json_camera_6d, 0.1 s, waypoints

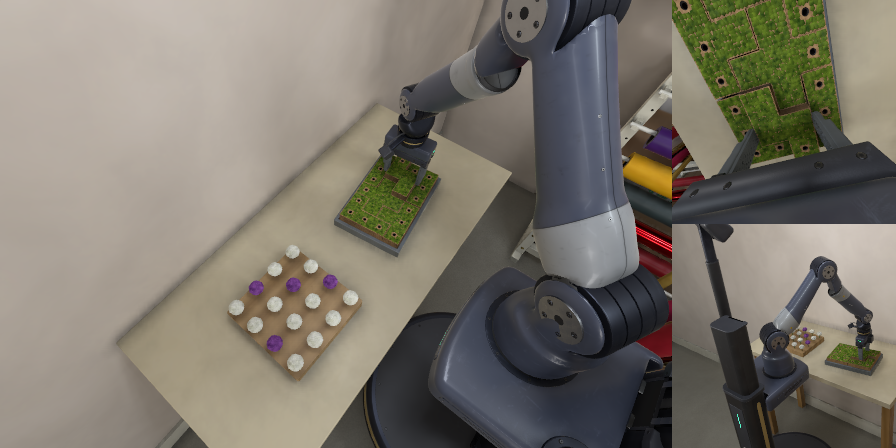R 170 -131 898, 0 51 86, -85 -45 27, 78. Base. Camera 770, -1 -52 -86
{"arm": {"position": [0.170, -0.131, 0.898], "rotation": [-0.525, 0.731, -0.435, -0.851, -0.450, 0.272], "gripper": 0.078}, "base": [0.000, 0.000, 0.000]}

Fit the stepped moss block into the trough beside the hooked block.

{"arm": {"position": [0.170, -0.128, 0.901], "rotation": [-0.516, 0.735, -0.440, -0.857, -0.442, 0.265], "gripper": 0.068}, "base": [0.000, -0.001, 0.000]}
